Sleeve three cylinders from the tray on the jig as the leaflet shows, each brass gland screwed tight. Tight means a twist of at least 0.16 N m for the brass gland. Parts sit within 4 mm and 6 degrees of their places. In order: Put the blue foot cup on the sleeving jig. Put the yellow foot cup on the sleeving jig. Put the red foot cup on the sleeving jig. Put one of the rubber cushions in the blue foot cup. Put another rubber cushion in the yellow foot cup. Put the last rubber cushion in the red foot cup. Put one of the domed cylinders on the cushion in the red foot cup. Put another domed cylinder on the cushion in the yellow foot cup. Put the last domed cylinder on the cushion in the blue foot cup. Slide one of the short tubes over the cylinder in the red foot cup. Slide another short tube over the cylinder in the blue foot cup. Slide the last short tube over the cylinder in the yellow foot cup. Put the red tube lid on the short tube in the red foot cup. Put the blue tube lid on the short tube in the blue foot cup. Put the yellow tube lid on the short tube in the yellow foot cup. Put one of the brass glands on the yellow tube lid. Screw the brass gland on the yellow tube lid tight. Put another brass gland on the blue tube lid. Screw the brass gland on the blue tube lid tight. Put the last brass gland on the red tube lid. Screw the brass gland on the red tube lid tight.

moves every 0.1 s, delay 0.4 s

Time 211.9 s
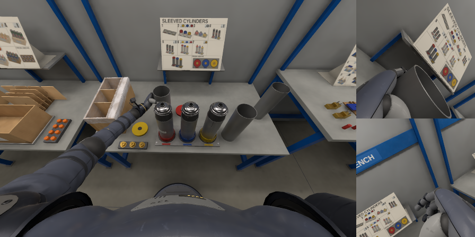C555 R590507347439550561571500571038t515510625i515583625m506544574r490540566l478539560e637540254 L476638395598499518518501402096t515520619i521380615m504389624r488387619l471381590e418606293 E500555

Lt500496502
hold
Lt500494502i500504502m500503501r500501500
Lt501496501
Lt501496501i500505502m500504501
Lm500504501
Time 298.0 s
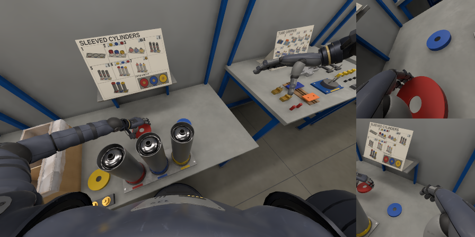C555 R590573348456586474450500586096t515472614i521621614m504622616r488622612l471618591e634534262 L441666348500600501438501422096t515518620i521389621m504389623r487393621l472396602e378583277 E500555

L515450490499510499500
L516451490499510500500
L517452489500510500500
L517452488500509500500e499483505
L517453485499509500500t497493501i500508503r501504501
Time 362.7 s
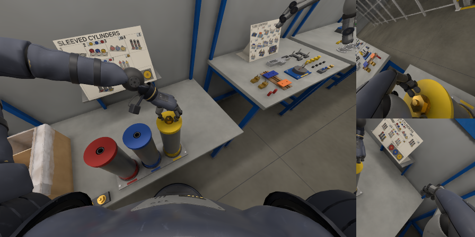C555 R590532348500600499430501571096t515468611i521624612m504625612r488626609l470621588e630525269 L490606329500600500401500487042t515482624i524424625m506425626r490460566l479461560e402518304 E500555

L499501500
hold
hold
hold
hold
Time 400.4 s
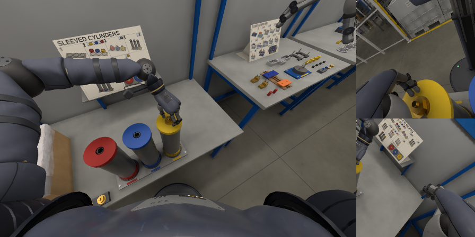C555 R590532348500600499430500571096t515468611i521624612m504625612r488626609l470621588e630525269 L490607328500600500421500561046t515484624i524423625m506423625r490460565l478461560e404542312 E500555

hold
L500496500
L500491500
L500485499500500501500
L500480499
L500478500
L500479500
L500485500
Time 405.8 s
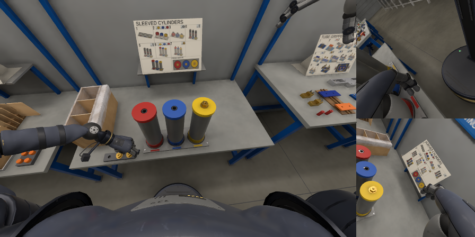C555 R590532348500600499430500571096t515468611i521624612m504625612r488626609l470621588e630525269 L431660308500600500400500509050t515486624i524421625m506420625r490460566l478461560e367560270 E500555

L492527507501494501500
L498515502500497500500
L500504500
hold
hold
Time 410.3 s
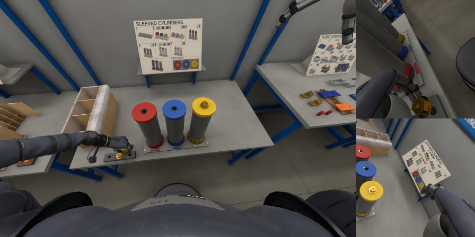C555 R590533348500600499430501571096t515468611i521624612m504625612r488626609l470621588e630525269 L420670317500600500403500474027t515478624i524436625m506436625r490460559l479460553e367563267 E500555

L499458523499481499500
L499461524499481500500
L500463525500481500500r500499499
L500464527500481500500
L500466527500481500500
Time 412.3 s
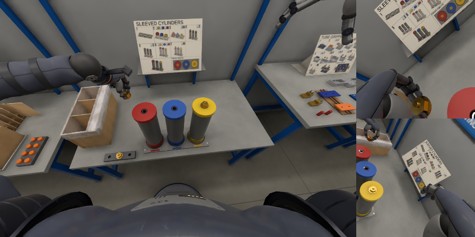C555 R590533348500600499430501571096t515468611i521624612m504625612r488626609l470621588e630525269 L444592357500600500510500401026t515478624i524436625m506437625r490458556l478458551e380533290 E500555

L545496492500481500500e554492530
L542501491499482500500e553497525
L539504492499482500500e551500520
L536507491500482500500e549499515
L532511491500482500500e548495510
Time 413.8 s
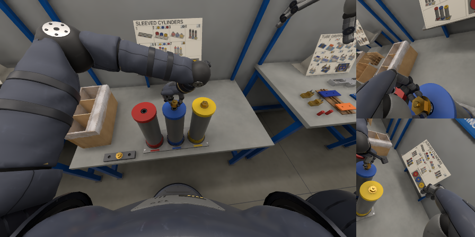C555 R590532348500600499430501571096t515468611i521624612m504625612r488626609l470621588e630525269 L495600348500600500582500443026t515478624i524436625m506437625r490458556l478458551e441530320 E500555

L497504503
L498506501
L499507500
L500507500
L500507500
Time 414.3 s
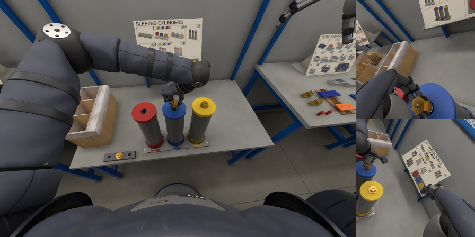C555 R590533348500600499430500571096t515468611i521624612m504625612r488626609l470621588e629525269 L495600348500600500582500442026t515478624i524436625m506437625r490458556l478458551e440530320 E500555

L500506500
L500505500
hold
hold
L500501499
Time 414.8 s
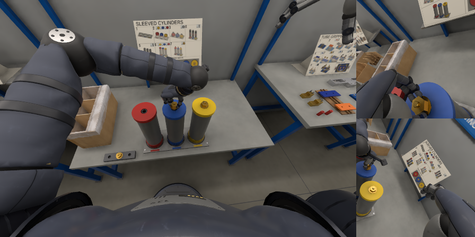C555 R590532348500600499430500571096t515468611i521624612m504625612r488626609l470621588e630525269 L495605349500600500582500442026t515478624i524436625m506437625r490458556l478458551e440533321 E500555

hold
L500501500500501500500
L500501500500511500500
L500501501500523500500
L500501501500536500500e476491496
L501501501500547500500
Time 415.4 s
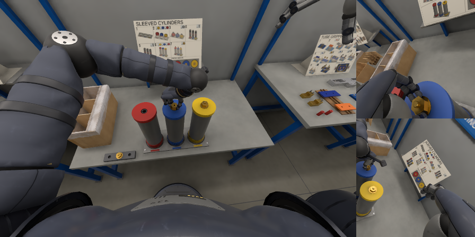C555 R590532348500600499430500571096t515468611i521624612m504625612r488626609l470621588e630525269 L495606349500600500582500442026t515478624i524436625m506437625r490458556l478458551e440533321 E500555

L501501500500551500500e461492491
L501501500500552500500
L501501500500552500500e457497486
L502501500500551500500
L502501499500546500500e469498487
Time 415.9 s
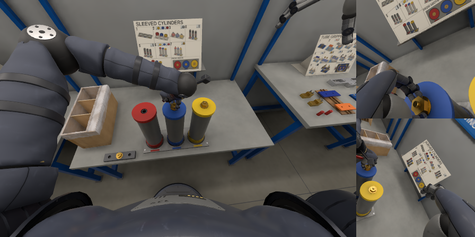C555 R590533348500600499430500571096t515468611i521624612m504625612r488626609l470621588e630525269 L495606349500600500533500406026t515478624i524436625m506437625r490458556l478458551e426529318 E500555

L501501499500541499500e483490489
L501501499500537499500
L500501500500531500500
L500501500500527500500
L501501500500526500500e496509501
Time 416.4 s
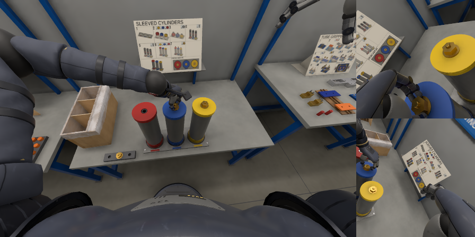C555 R590532348500600499430500571096t515468611i521624612m504625612r488626609l470621588e630525269 L496606349499600500444499417026t515478624i524436625m506437625r490458556l478458551e409526312 E500555

L501501500499528500500
L500501500499530500500
L500501499500532499500e496535505
L500501498500535500500
L500501498500543501500e517528511
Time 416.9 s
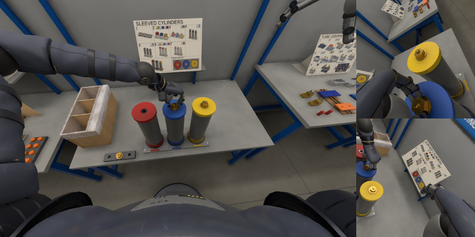C555 R590532348500600499430500571096t515468611i521624612m504625612r488626609l470621588e630525269 L496606349499600501410500456026t515478624i524436625m506437625r490458556l478458551e407526311 E500555

L500501498499549500500
L501501498499552500500e540517517
L500501498500552501500
L499501498500552501500e548504513
L499501498500552501500
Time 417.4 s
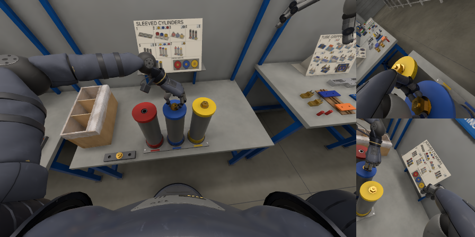C555 R590532348500600499430501571096t515468611i521624612m504625612r488626609l470621588e630525269 L496605348499600501402499521026t516478624i524436625m506437625r490458556l478458551e409543315 E500555

L499501499500552501500t499479494i498509497r500499500e550499507
L498501499500549502500
L498501499500540502500
L498500500500528502500
L498500500500514502500
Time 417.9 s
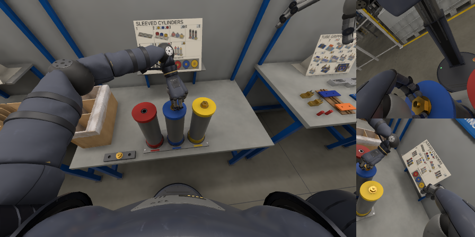C555 R590532348500600499430501571096t515468611i521624612m504625612r488626609l470621588e630525269 L496606347501600501463500593026t516478624i524436625m506437625r490458556l478458551e431549322 E500555

hold
hold
hold
L500501500t499486497i499506498m500507497
L500501501501498500500t500497500i500501500m500502500
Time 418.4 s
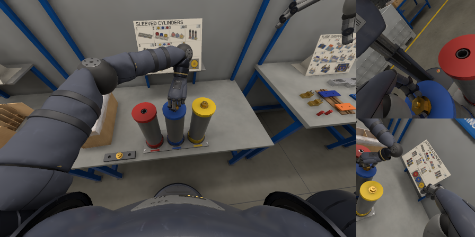C555 R590533348500600499430500571096t515468611i521624612m504625612r488626609l470621588e630525269 L495606347500600500526500597026t516478624i523436625m505437625r490457556l478458551e446548322 E500555

L500501502501490500500t500501500i500499500m500499500e495499501
L500501502500481500500t500502500i500497500m500497500
L500501502500469500500t501503500i500496500m500496500
L500501501500459499500t501505500i500493500m500493500r500500501l500500501e466501499
L499500501500453499500t500503500i500492500m500489500r500501502l500500503
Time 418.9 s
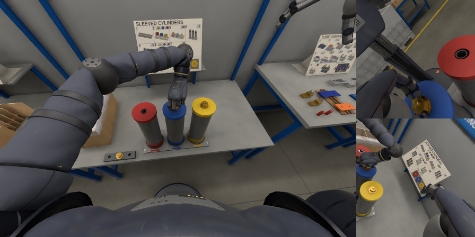C555 R590533348500600499430500571096t515468611i521624612m504625612r488626609l470621588e630525269 L495606347500600501522499597028t515479624i524436625m505437625r490457556l478458551e445548323 E500555

L499500501500449500500t499500500m500488500r500502506l500501503
L500500500500448499500t499498500m501493500r500501504l501502506e448498489
L500499499501448499500m501499500l500501503
L500499499501447499500m500502500r500502503l500500503e454486483
L500499500501448499500m500502500r500502503l500500502
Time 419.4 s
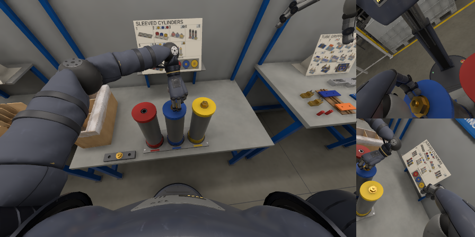C555 R590532348500600499430500571096t515468611i521624612m504625612r488626609l470621588e630525269 L495606348499600500462499592040t516484624i524428625m506429625r490457557l478458552e432549322 E500555

L500498500500455499500r500501503e476470486
L500499500500462499500r500500502
L500500500501465499500e500459492
L501500499501471499500r500499501l501501501
L501499499501476500500
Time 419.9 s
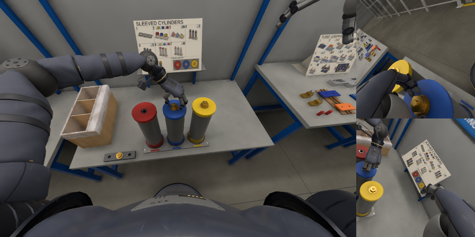C555 R590532348500600499430500571096t515468611i521624612m504625612r488626609l470621588e630525269 L496606348499600500402499517042t515482624i524425625m506424625r490460563l478460558e408543314 E500555

L500500500500477500500e516467496
L499500500499478500500e508486498
L500500499499475500500e497508502
L500500500500468500500e491527506
L499499502501462500500e497530509
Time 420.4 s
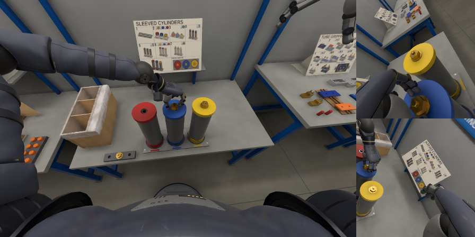C555 R590532348500600499430501571096t515468611i521624612m504625612r488626609l470621588e630525269 L496606348499600501410500457042t515482624i524425625m506424625r490460566l479461559e409522310 E500555

L499499502501457500500
L501499501501452500500e529504514
L502500500500448500500
L502500499500447500500e546503515
L500500500500449501500
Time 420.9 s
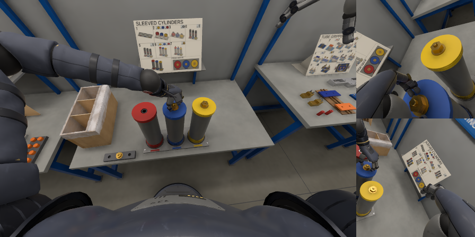C555 R590532348500600499430501571096t515468611i521624612m504625612r488626609l470621588e630525269 L496606348499600500446499416042t515482624i524425625m506424625r490460566l479461560e409527312 E500555

L499501500500453501500e542507509
L499501499500461501500
L500500499499470501500e526499502
L500500499499482500500
L500500499500493500500
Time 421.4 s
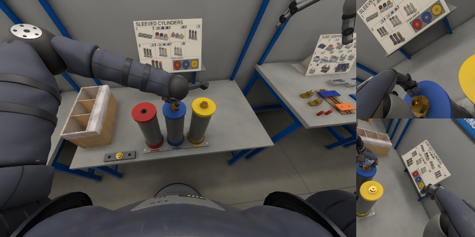C555 R590533348500600499430500571096t515468611i521624612m504625612r488626609l470621588e629525269 L495606348501600501545500411042t515482624i524425625m506424625r490460566l479461560e433531320 E500555

hold
hold
hold
hold
L500499500t500495500i500504500m500505500
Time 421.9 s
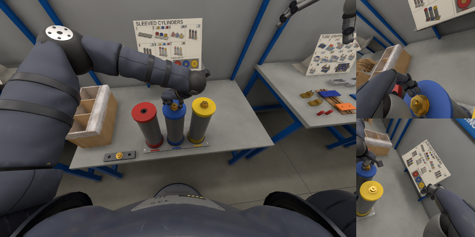C555 R590532348500600499430500571096t515468611i521624612m504625612r488626609l470621588e629525269 L495606348500600501576500435042t515482624i524425625m506424625r490460566l479461560e440531321 E500555

hold
Lt500495500
L499500500500502500500t500496500i500503500m500505500
L500500500500511500500t500496500i500503500
L500500500500522500500t500499500i500499501m500501500
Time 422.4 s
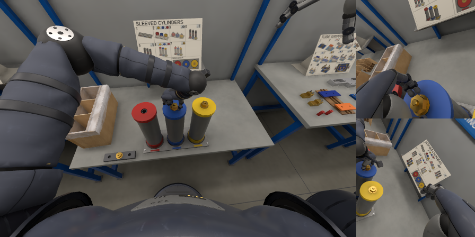C555 R590532348500600499430500571096t515468611i521624612m504625612r488626609l470621588e630525269 L495606348500600500576500435041t515481624i524426625m506425625r490460566l479461560e440531321 E500555

L500500500500535500500t500491498i500502500m500503499r500500499l500500499e475490495
L500500500500545500500t501483495i499506498m500506497r500500497l500500497
L499500499500549500500t501480494i499509498m500509497l501500497
L499499500500550500500m500510496r500500497e456496488
L500499500500551500500t500481494i499509498m500512496r500500497l501499497
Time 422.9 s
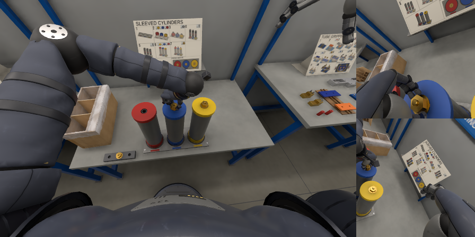C555 R590532348500600499430500571096t515468611i521624612m504625612r488626609l470621588e629525269 L495606348500600500563500422030t516476625i524430625m506431625r490460566l479461560e436530320 E500555

L500499500500550500500e463498485
L500499500500543499500r500500497
L500499500500537499500r500500497l500500498e486489490
L500500500499534500500
L500499500500529500500
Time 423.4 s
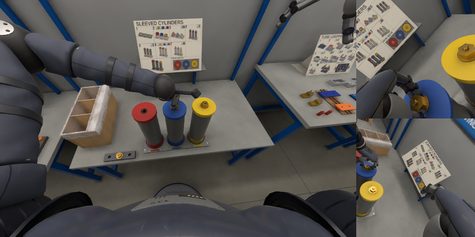C555 R590532348500600499430500571096t515468611i521624612m504625612r488626609l470621588e630525269 L496606348499600500476500403026t516473624i524432625m506431625r490460562l479461556e415527315 E500555

L500499500500526500500t499481494r499499498l500499498e498497498
L500499501500525500500t499484495i499506498m500509497
L500499501500525500500t498487497i499505499m500508498
L500499500500529500500r500498499l500499499
L500499499500533499500t499485496i499506499m500509497
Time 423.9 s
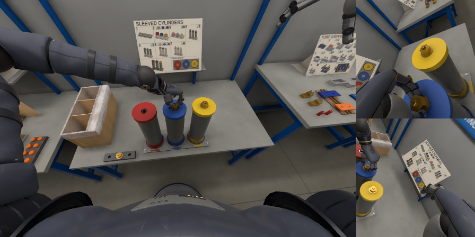C555 R590532348500600499430500571096t515468611i521624612m504625612r488626609l470621588e630525269 L495606348499600500416499446026t516473624i524432625m506431625r491460558l479460553e408522310 E500555

L500500499500536500500t499482495e506531508
L500500500500542500500t499486496i500505499m500508497
L501500499500548500500t499485496e529522515
L501500499500551501500i499505499
L500500499500551501500t499486496
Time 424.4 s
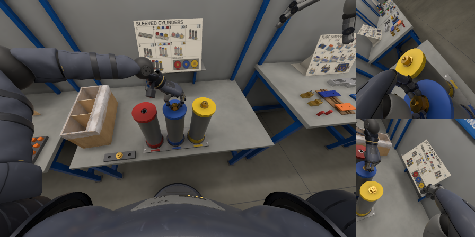C555 R590532348500600499430501571096t515468611i521624612m504625612r488626609l470621588e630525269 L496606348500600500400500498027t516474624i523433625m506432625r490458556l478458551e406540313 E500555

L500500499500551501500e548505513
L500500499500551501500t499487497i499504499
L500500499500551501500e551498508
L500499500501550502500
L500499500501541502500
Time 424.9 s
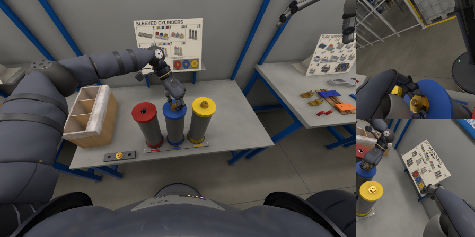C555 R590532348500600499430501571096t515468611i521624612m504625612r488626609l470621588e630525269 L495606348501600500438500578027t516474624i524433625m507432625r490457556l478458551e426549320 E500555

L500500500501529502500e523496500
L499499500501516502500
hold
Lt498490497i500503499m500506498
Lt498492498i500501499m500505498
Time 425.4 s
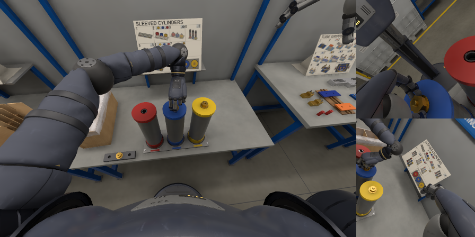C555 R590532348500600499430501571096t515468611i521624612m504625612r488626609l470621588e629525269 L495606348501600500513500599027t516474624i523432625m507432625r490457556l478458551e444548322 E500555

Lt498494499i500501500m500504499
L500499499t500498500m500501500
L500499499500498500500t500501500i499500500m500499500
L500499499500490500500t500502500i500498500m500498500
L500500500500481500500t500503500i500496500m500497500
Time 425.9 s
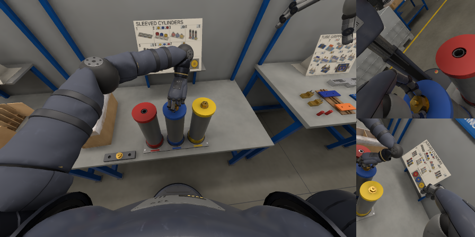C555 R590533348500600499430501571096t515468611i521624612m504625612r488626609l470621588e630525269 L495607348500600500527500596028t515475624i524432625m507431625r490457556l478458551e447548322 E500555

L499500500500470499500t500503500i500495500m500496500e476501500
L499500499500460499500t500505500i500495500m500496500r500500503l500501504
L499500499500453500500m500497500r500501504l500501503e456500496
L499500500500449500500t500502500r500502507l501502506
Re500501500 L499499500501447499500r500501504l500500503e448496489
L500500500501447499500r500499503l500500503
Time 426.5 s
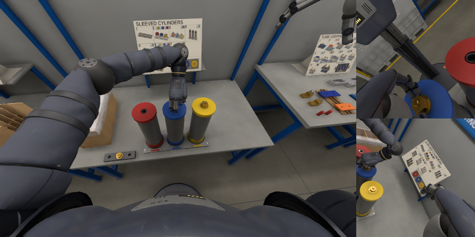C555 R590533348500600499430500571096t515468611i521624612m504625612r488626609l470621588e629525269 L495606348500600500490500600037t515479625i523428625m507427625r490457556l478458551e437549322 E500555

L500499499500447499500r500500502l500500502e454489483
L500499499500448499500e462481483
L500499500501454498500e475474486
L501500500501461499500r500500502l500500501e488464489
L501500500501465499500r500500502
